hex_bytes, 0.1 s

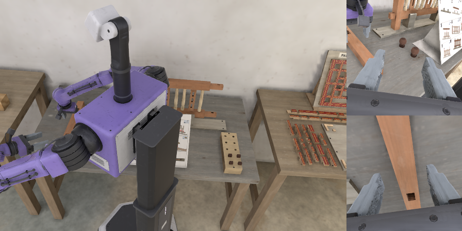R -518 1195 1186, 1 97 24, -100 0 3, 68. L -563 1076 903, 70 25 67, 69 -1 -72, 60. Base. Camera 1276, 5 69 72, 100 -7 0

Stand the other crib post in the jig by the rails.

7F980589C8008008004638008008008008008005D5800800800
